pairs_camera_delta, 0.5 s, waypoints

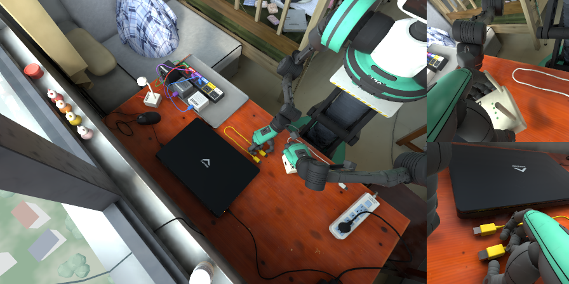R 208 52 936, 8 72 69, -99 14 -3, 21, tips 18 22 106, 17 72 107, 6 43 75, -10 40 66, -22 39 60. L 308 69 785, 17 39 90, 12 90 -42, 63, tips 15 -8 124, 21 -86 125, 4 -86 125, -12 -86 121, -28 -85 110. Base. Camera 878, -3 -41 -91

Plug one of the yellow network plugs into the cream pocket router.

R: position x=+2 y=+0 z=+3 rotation rx=-0.2 ry=-8.7 rz=-19.2 grip=+1 thumb thumb_x=-2 thumb_y=-1 thumb_z=+2 index index_x=-1 index_y=+0 index_z=+0 middle middle_x=+0 middle_y=+0 middle_z=+0 ring ring_x=+0 ring_y=+0 ring_z=-1 little little_x=+0 little_y=+0 little_z=+0 | L: position x=-1 y=+0 z=+0 grip=-15 thumb thumb_x=+5 thumb_y=-59 thumb_z=-23 index index_x=+0 index_y=+35 index_z=-7 middle middle_x=+1 middle_y=+18 middle_z=-3 ring ring_x=+0 ring_y=+9 ring_z=-1 little little_x=+1 little_y=-2 little_z=-1 | base forward=+0 left=+0 turn_left=+0.0
